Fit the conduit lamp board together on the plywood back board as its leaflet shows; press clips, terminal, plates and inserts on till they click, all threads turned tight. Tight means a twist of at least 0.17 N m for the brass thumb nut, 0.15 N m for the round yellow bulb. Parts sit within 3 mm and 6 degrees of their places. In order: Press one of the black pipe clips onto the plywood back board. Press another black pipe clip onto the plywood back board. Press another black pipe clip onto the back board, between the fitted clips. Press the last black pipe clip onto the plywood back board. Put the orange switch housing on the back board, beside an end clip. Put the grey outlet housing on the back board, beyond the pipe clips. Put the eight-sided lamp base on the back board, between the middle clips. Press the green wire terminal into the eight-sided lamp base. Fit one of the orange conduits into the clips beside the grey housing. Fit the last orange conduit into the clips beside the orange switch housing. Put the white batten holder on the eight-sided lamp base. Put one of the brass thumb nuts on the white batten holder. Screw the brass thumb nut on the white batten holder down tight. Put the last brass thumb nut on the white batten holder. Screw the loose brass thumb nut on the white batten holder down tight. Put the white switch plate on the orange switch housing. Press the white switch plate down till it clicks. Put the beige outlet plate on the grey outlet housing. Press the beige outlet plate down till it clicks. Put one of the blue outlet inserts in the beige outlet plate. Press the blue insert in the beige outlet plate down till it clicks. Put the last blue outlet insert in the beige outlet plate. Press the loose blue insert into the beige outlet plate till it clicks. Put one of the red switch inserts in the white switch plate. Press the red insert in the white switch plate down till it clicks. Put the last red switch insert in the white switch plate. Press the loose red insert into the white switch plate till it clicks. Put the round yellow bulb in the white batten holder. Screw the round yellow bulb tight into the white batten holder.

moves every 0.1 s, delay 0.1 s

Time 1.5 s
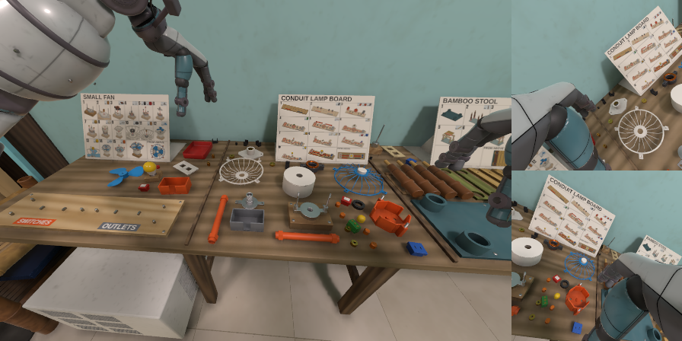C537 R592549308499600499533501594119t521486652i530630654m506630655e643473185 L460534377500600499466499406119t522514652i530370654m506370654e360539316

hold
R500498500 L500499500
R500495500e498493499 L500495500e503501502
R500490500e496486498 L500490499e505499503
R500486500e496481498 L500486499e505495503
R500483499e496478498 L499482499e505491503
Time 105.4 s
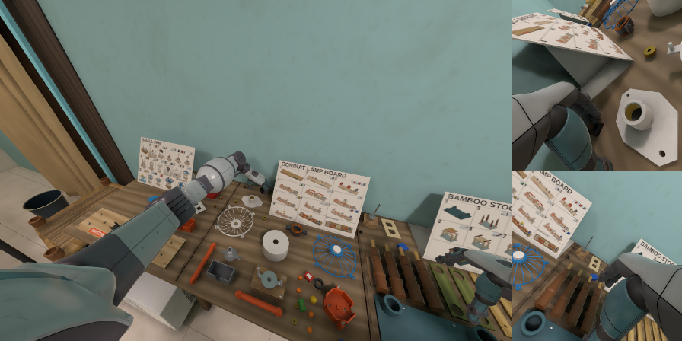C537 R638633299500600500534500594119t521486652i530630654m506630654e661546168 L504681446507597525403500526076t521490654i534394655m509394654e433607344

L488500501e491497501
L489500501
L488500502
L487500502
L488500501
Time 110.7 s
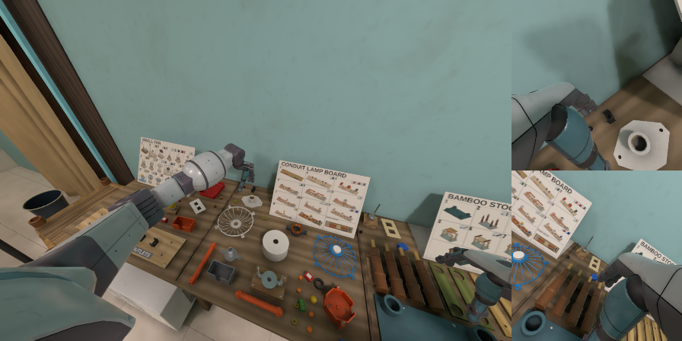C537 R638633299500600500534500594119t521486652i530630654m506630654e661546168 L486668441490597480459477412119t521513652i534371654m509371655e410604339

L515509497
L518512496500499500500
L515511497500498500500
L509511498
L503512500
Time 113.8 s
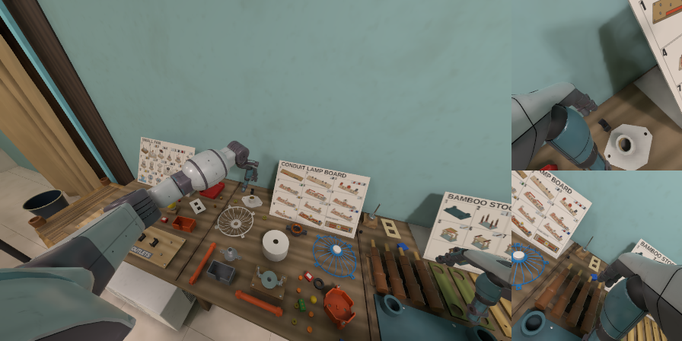C537 R638633299500600500534500594119t521486652i530630654m506630654e661546168 L491658435491597480461478411119t521513652i534371654m510370654e407603339

hold
hold
hold
hold
Li498500500m499509500
Li494500500m497540493
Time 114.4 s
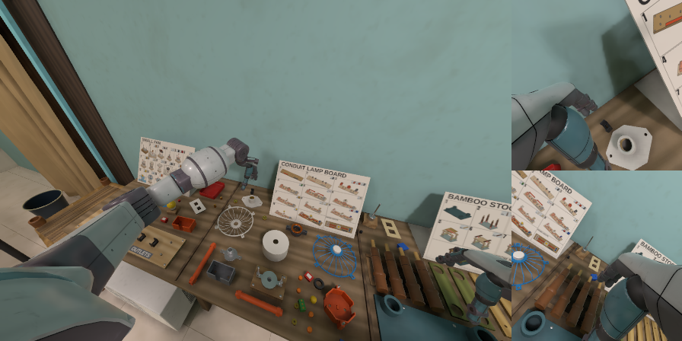C537 R638633299500600500534500594119t521486652i530630654m506630654e661546168 L491657435491597479461477411119t521513652i533371654m509372654e407603339

Lt500501500i491500499m498566467
Li491500499m500560446
Li494499499m503532454
Lm501509476
Lm500503491
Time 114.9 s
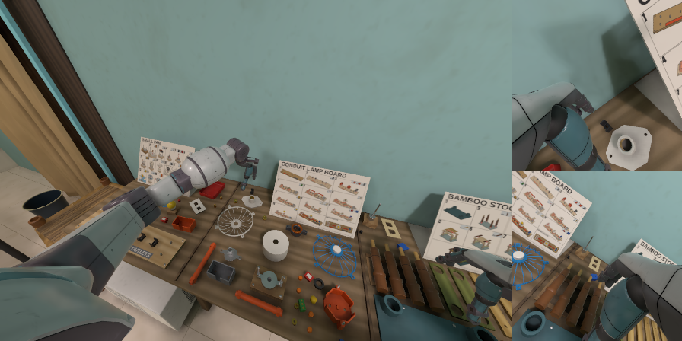C537 R638633299500600500534500594119t521486652i530630654m506630654e661546168 L491657435491597479461477411085t521513652i522370653m508445599e407603339

Lm500501494
hold
Lt500495502i499507502
Lt500490502i499511502m500500499
L500501501501499500500t500488501i499513501
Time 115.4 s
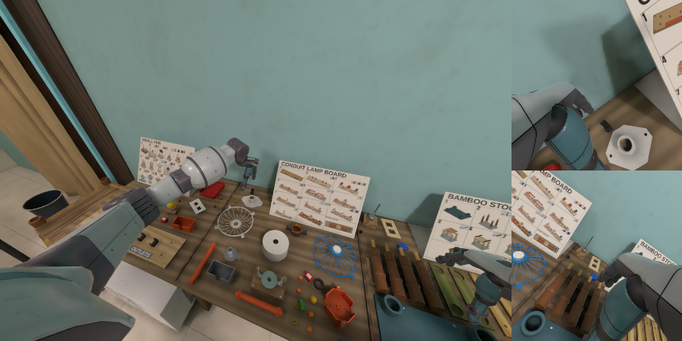C537 R638633299500600500534500594119t521486652i530630654m506630654e661546168 L491657435491597479461477411077t521509653i521377654m508446593e407603339

Lt500488500i500511500
L500502501501499500500t500490500i500510500
L500502502502499500500t500490500i500510500
L499503502502498499500t500490500i500510500
L499503502502498499500t500489500i500511500
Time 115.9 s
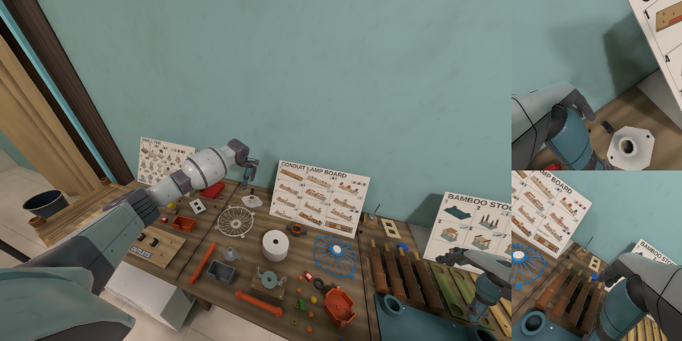C537 R638633299500600500534500594119t521486652i530630654m506630654e661546168 L491658436492598482463480409051t521492653i521395655m508446593e407603338

L499504502502498500500t500490500i500511500
L500504503502498500500t500490500i501511500
L500504503502498499500t500491500i500505500
L499503503502497499500t500492500i500505500
L499504503502497500500t500497499i500506499m500500499
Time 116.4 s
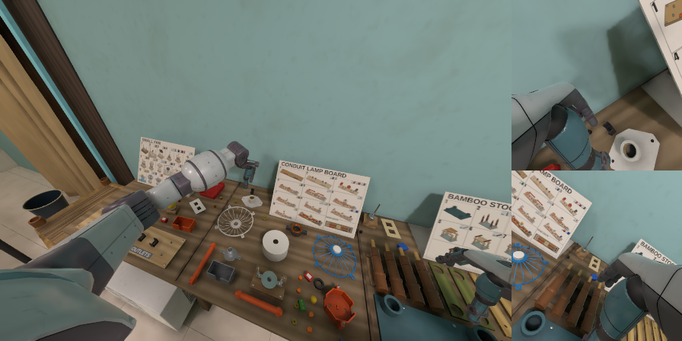C537 R638633299500600500534500594119t521486652i530630654m506630654e661546167 L491660437494599485467484407030t521477653i522407655m508446593e407605337

L499504503503497500500t500502500i500501500m500499500
L499505503503497499500t500499500i500501500
L499505504503497499500t501494500i501505500m501500500
L499504504503497499500t500499500i500499500m500500501
L499504503503497499500t500499500i500499500
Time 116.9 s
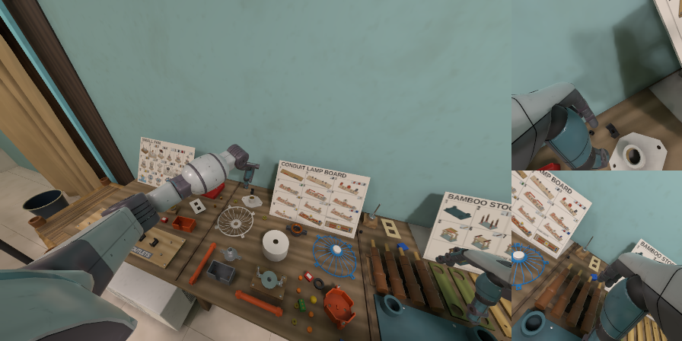C537 R638633299500600500534500594119t521486652i530630654m506630654e661546168 L490663440496599490473489405024t522473653i523412654m509446593e406607336

L499504503503497500500
L499505503502497500500
L499505503502497499500
L499505503503497499500
L499505503503498499500
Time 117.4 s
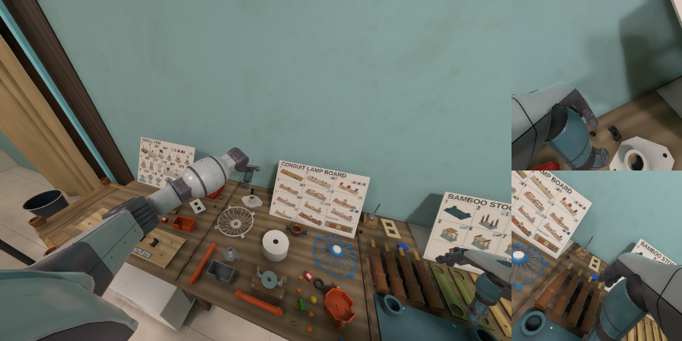C537 R638633299500600500534500594119t521486652i530630654m506630654e661546167 L490665442497600494478494403026t522474653i522410654m508445593e406609335

L499505503502498499500
L499504503502497499500
L500504503503497499500
L500504502502498500500
L499504501502498500500
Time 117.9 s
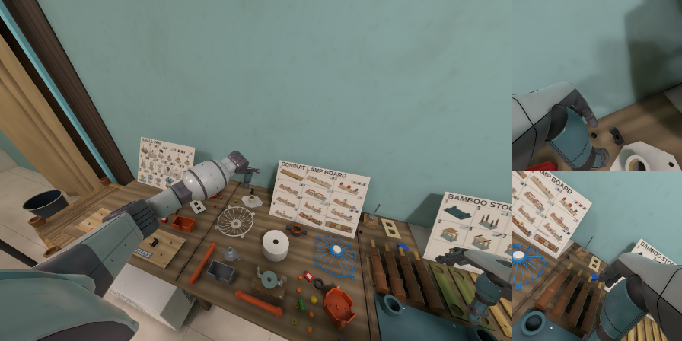C537 R638633299500600500534500594119t521486652i530630654m506630654e661546168 L490668443499600498482498402026t522474653i522410654m508445593e407610334

L499504500502498499500
L499505499
L500505500501499500500
L500504500
L500505500
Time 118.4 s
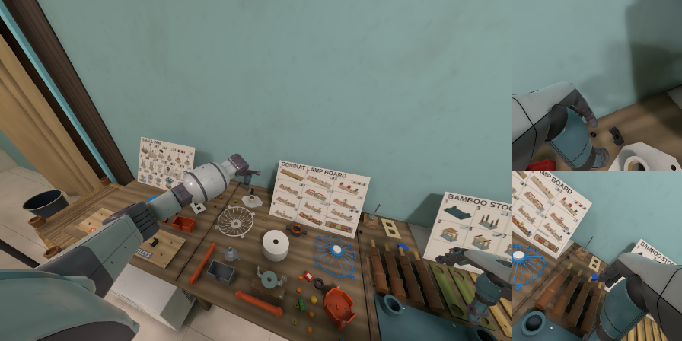C537 R638633299500600500534500594119t521486652i530630654m506630654e661546168 L490670443500600500485500401026t522474653i522410654m508445593e407612333

L500503500
L500503500
L500502500
hold
hold
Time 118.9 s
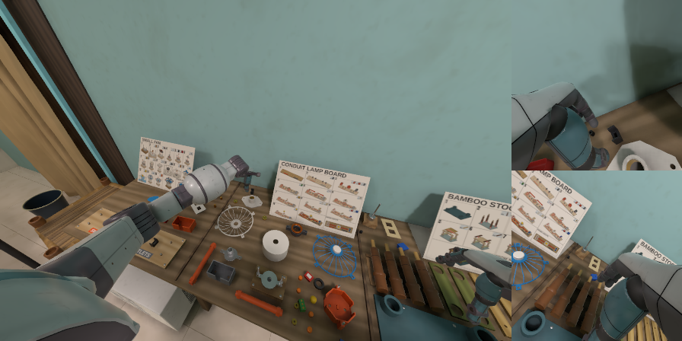C537 R638633299500600500534500594119t521486652i530630654m506630654e661546168 L489672443500600500485500401026t522474653i522410654m508445593e407613332

L508505501
L515511502
L516515502e515503504
L512514502
L507514501
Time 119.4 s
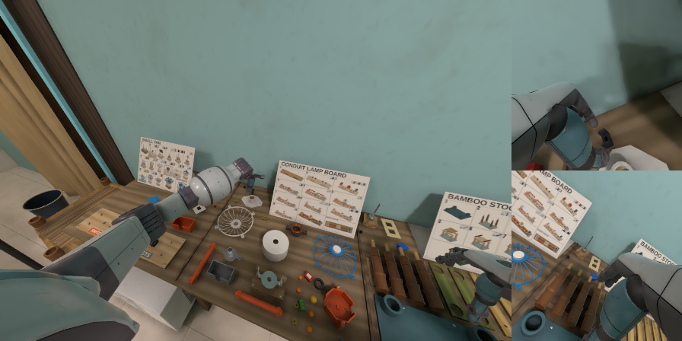C537 R638633299500600500534500594119t521486652i530630654m506630654e661546168 L495677444499600500485500401026t522474653i522410654m508445593e412614334

L502515499
L499509500
hold
hold
hold
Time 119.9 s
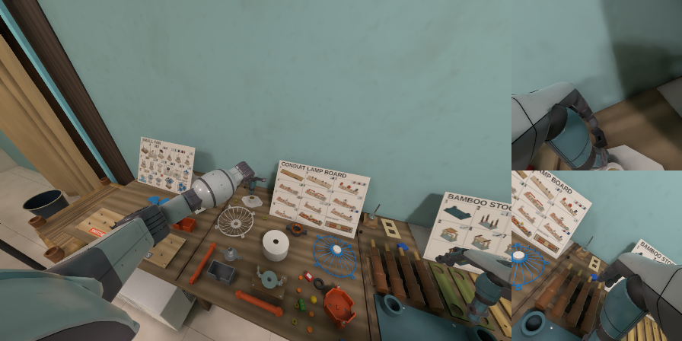C537 R638633299500600500534500594119t521486652i530630654m506630654e661546168 L496681444500600500485500401026t522474653i522410654m508445593e414615333

Lt500499500i500501500
Lt500495500i500504500
hold
Lt500496500i500504500
Lt499496500i500504500
Li500504500
Lt500496500i501504500
